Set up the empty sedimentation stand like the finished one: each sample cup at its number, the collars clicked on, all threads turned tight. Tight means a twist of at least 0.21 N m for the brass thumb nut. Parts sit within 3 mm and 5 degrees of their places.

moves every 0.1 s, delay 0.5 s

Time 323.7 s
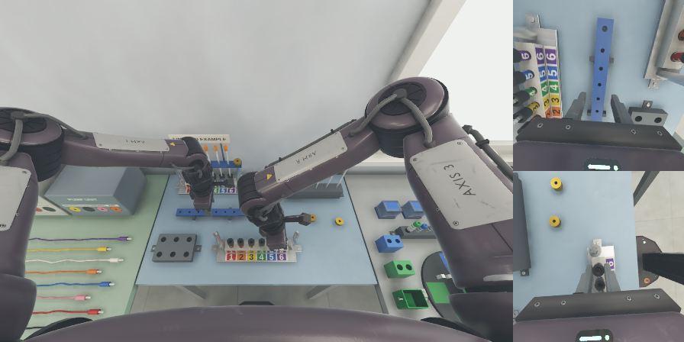C552 R524662308531595500500500400020e556546312 L459669341500600500500500400046e414552304 E500552

hold
hold
R502503499
R502507499
R502509499
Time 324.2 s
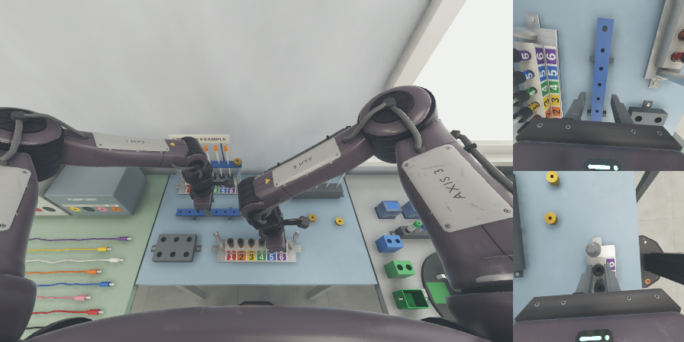C552 R523665308531595500500500400020e555548312 L459669341500600500500500400046e414552304 E500552

R503512499
R504513499
R504511499
R503506499
R503500499
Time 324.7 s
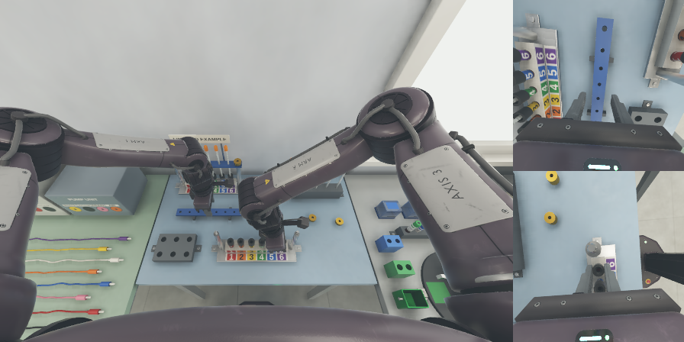C552 R524666309531595500500500400020e555549312 L459669341500600500500500400046e414552305 E500552

R502493498
R501488498
R501489498
R501493498
hold
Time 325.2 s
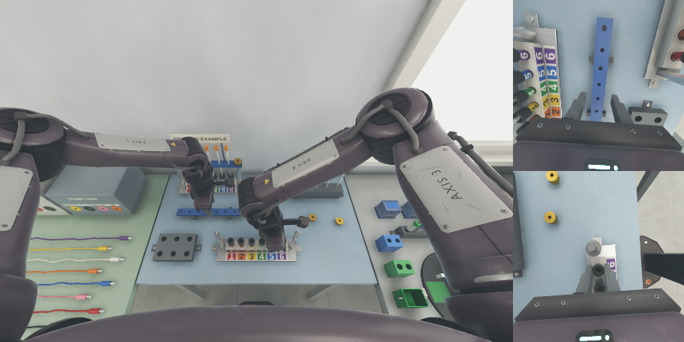C552 R524666309531595500501500400020e555549313 L459669341500600500500500400046e414552305 E500552

R501499499
hold
hold
R501503499 L501505498
R501507499 L501512498
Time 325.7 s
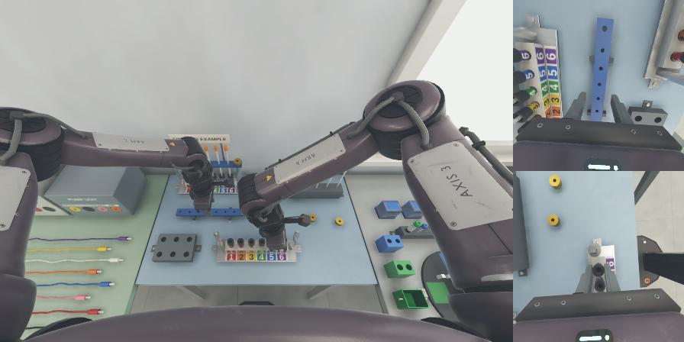C552 R524662308531595500500500400020e557546312 L459669341500600500500500400046e414552305 E500552

R501509499 L501519499
R501508499 L501522500
R501505499 L501517499
R501501498500500500515 L500509498500500500475
L500503498
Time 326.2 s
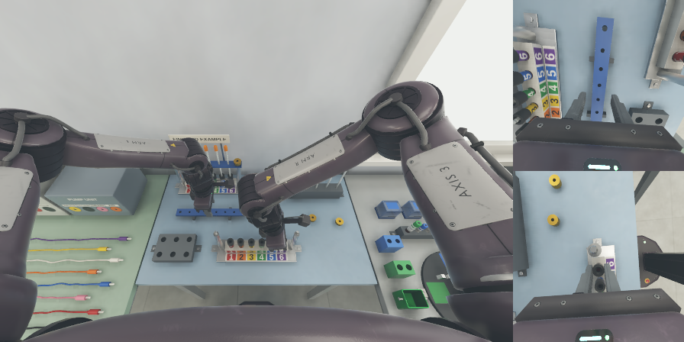C552 R523663308531595500500500400020e556547312 L459671341500600500500500400046e414552305 E500552

hold
L501499499
hold
hold
hold
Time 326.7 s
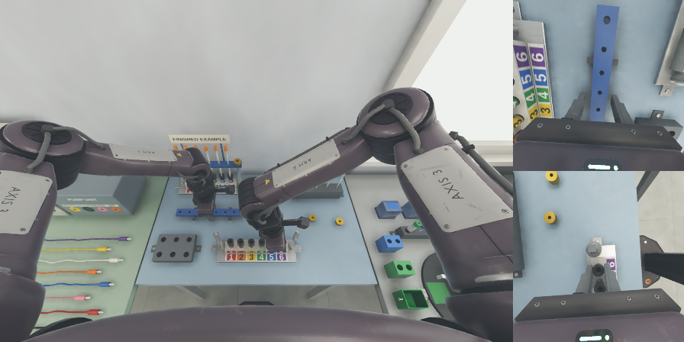C552 R523666308531595500501500400020e555549312 L459679341500600500500500400046e417559305 E500552

hold
R501499499 L501500499500500500493
R501495499
R501489500500500500509
R500481503
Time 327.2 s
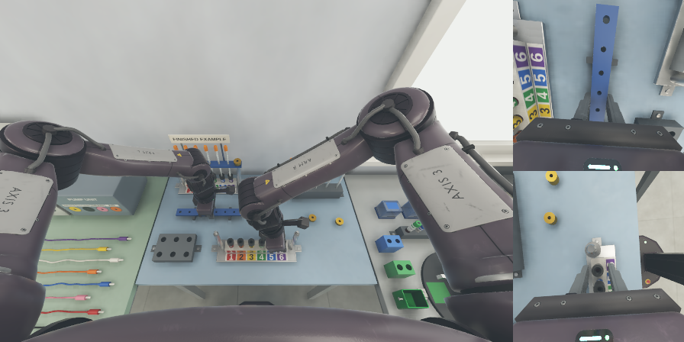C552 R523666308531595500501500400035e555549312 L459679341500600500500500400027e417559305 E500552

R500475508501500501500
R500474520500500503500
R502478532500500506500 L501499499
R510487539500500508500 L501495498
R521497540500500509500 L504489497
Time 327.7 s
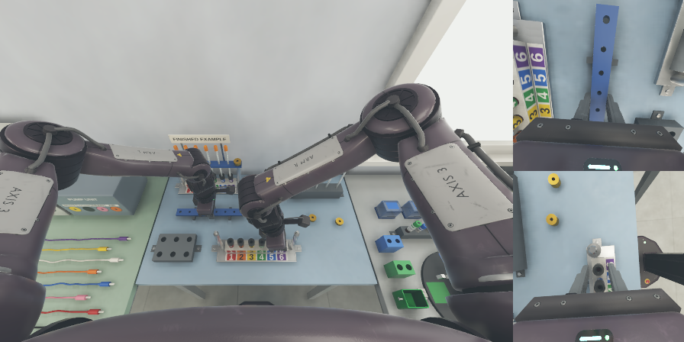C552 R523661309531595500500500400035e557546312 L459679341500600500500500400027e417559305 E500552

R535507534500500509500 L510478493
R544515526500500510500e550510489 L516467488
R548523517500500510500e556525484 L524458484
R547528510501500509500e555537480 L530454479
R540529505501500507500e542536479 L533455475
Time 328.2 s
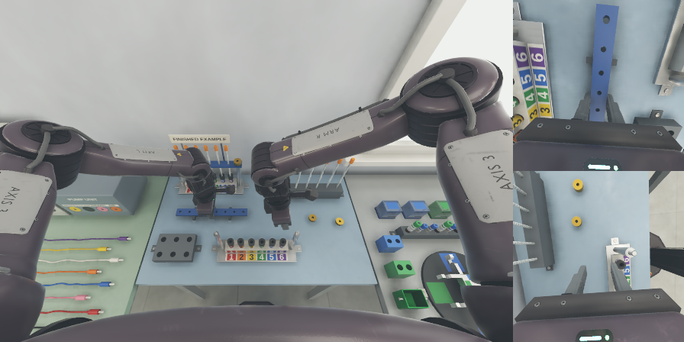C552 R528652326520598500501500400044e570538310 L460677340501600500500500400027e417557305 E500552

R530525502500500505500e524526485 L535457473
R516518500500500503500 L536461470
R505510500 L537465469
R500504500 L538473467
R499500499 L538481467500500500500
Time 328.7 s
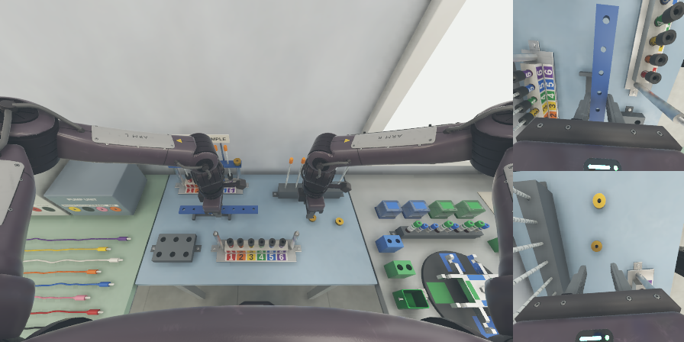C552 R551665336503600500500500400044e597551301 L473655331501600500500500400027e415546305 E500552

L533492472
L525501478
L514505486
L505505494
L500503498
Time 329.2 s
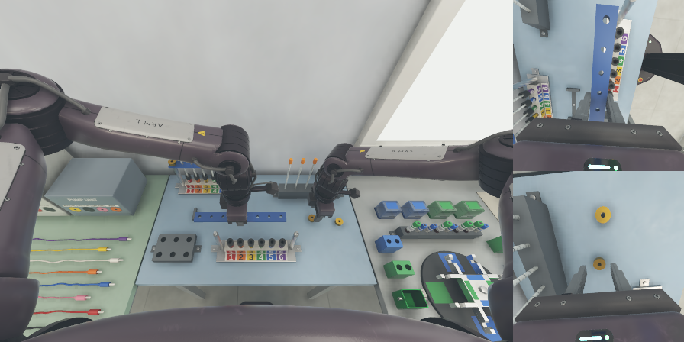C552 R556671337500600500500500400044e600555299 L494639314500600500500500400027e427540309 E500552

hold
hold
hold
hold
hold
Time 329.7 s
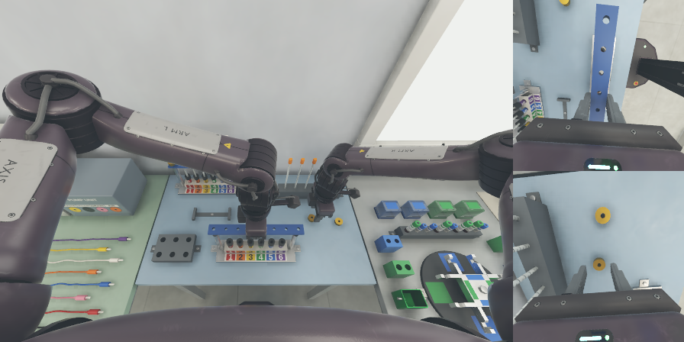C552 R555671336500600500500500400044e600555299 L501641308500600500500500400027e434542311 E500552

R498499499 L498499499
R497499499
L498499499
hold
hold
hold
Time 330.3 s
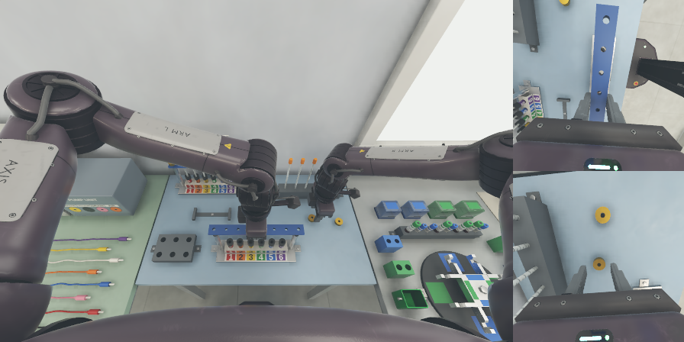C552 R555671336500600500500500400044e600555299 L501641308500600500500500400027e434542311 E500552

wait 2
L499502499
L499506498
L499508498
L499508499
L499506499
L499504499
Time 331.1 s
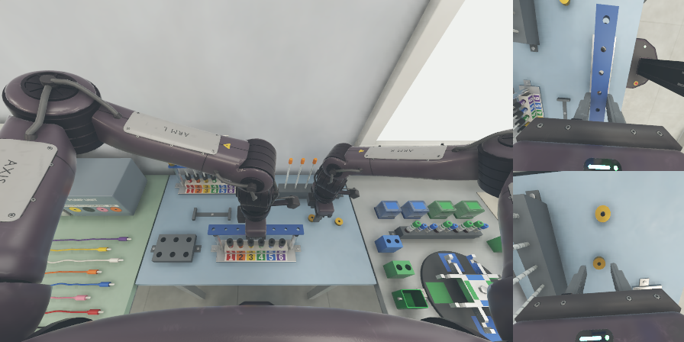C552 R555671336500600500500500400044e600555299 L501641308500600500500500400027e434542311 E500552

hold
hold
hold
R498504498 L499502499
R498510498 L499505499
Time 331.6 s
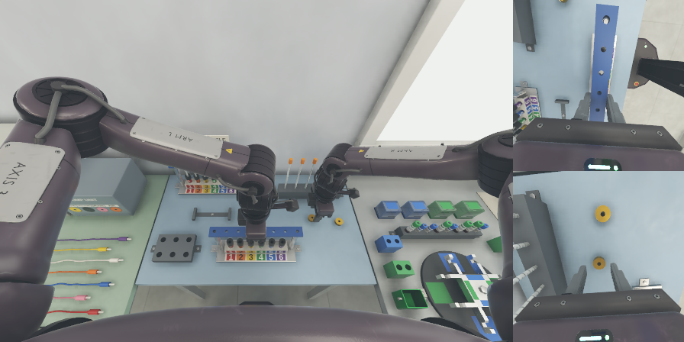C552 R555671336500600500500500400044e600555299 L501645308500600500500500400027e434545311 E500552

R498517498 L499506498
R498520499 L499505498
R498516498 L499503499
R498509498501500501472 L499501499500500500515
R499503499
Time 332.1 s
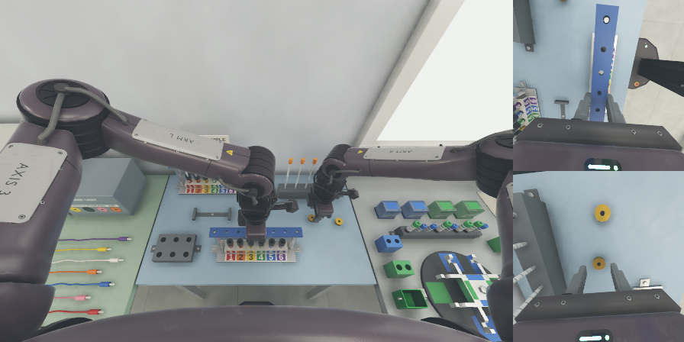C552 R555673336500600500501500400044e599556299 L501646308500600500500500400027e435545311 E500552

R500500499500500500500
hold
hold
hold
L499498499
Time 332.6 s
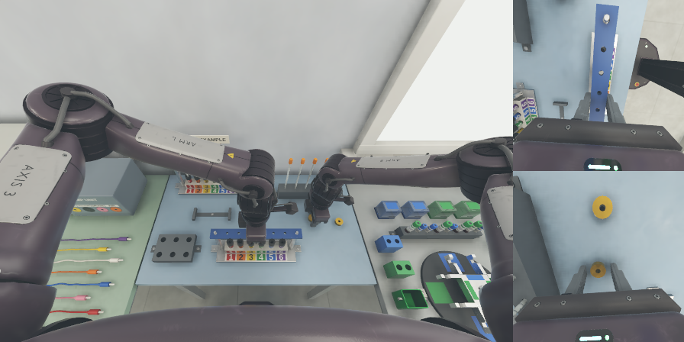C552 R554681336500600500501500400044e597561300 L501648308500600500500500400027e435547311 E500552

L499494499
L499489499
L498482500500495500503
L496475502500488500500e493485498
L493470506500477500500e493476496
L492469510500466500500e490474495
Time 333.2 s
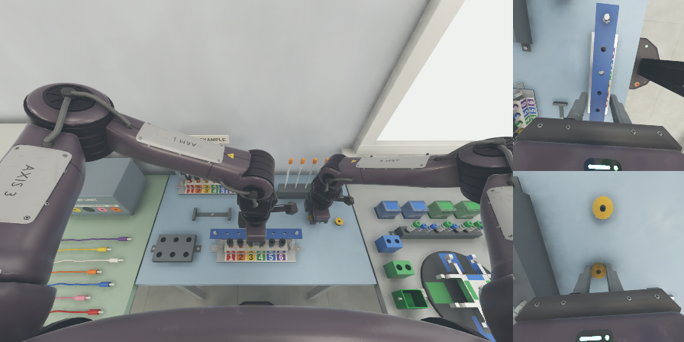C552 R554681336500600500501500400026e597561300 L501648308500600500500500400042e435546311 E500552

L488474514500456500500e489475493
L485479517500449500500e487482493
R499499499 L481485519500447500500e486487493
R498498499 L479489521500447500500e483493494
R495495498 L477492522500447500500e485494494
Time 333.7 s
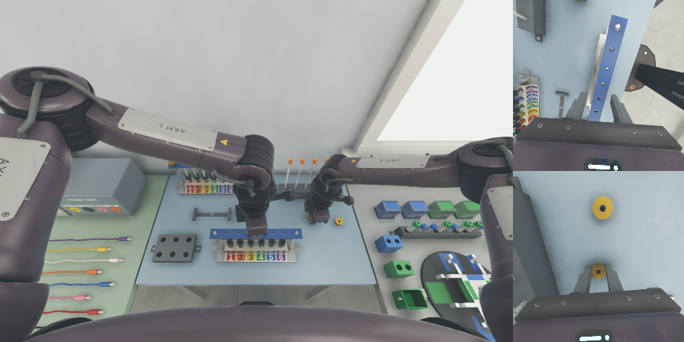C552 R554681336500600500501500400026e597561300 L500637310500600500519500402045e432539310 E500552

R490490497 L476495522500447500500e487498495
R480482495 L476495522500447500500e486504496
R469474492 L476495522500447500500e489502496
R460468489 L476495523500447500500e490497495
R454464487 L476495523500447500500e490501496
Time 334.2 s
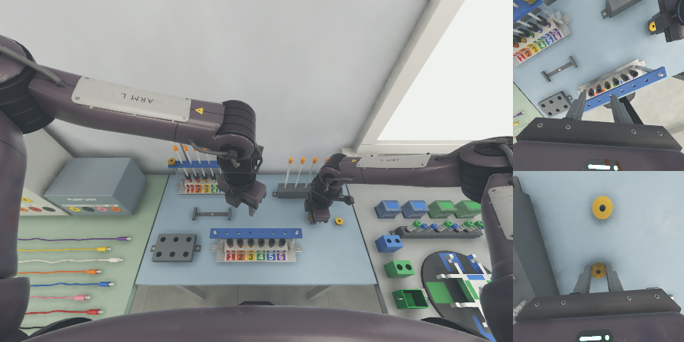C552 R554680336500600500501500400026e597560300 L490626321500600500594500467045e422528305 E500552

R451464485 L476495522500446500500e493501497
R450465485 L477496522500447501500e496499498
R450465484 L478498522500447501500e497504500
R451466484 L479501521500446500500e497508501
R451467484 L480507520500446500500e500507502
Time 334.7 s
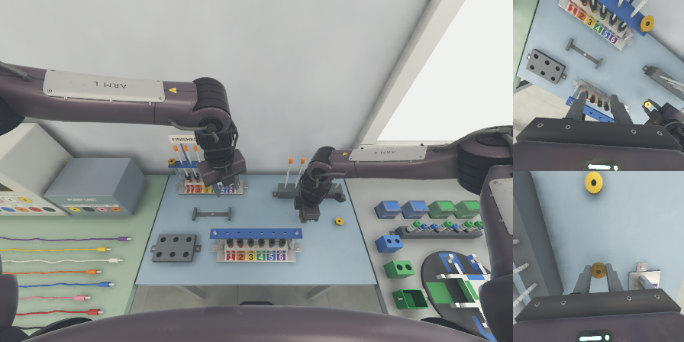C552 R539667332500600500500500400026e592555304 L478624335500600500578500563045e415529302 E500552

R450468483e457479509 L481512519500447500500e503510504
R449472482e451469506 L484517519501449500500e502516505
R449477480e450475502 L485520517501451501500e503521506
R449485477e452490499 L488519513500459500500e504520506
R451491476e450491495 L492517509500470500500
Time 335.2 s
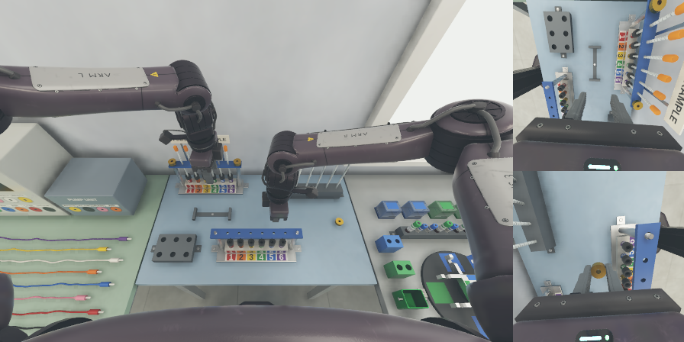C552 R514650325500600500501500400026e579550309 L467623346500600500496500600045e412530301 E500552

R460497480e459494494 L496512505500482500500
R472501484e472501495 L499507501501492500500
R485503490e484504497
R494503495
R499502498
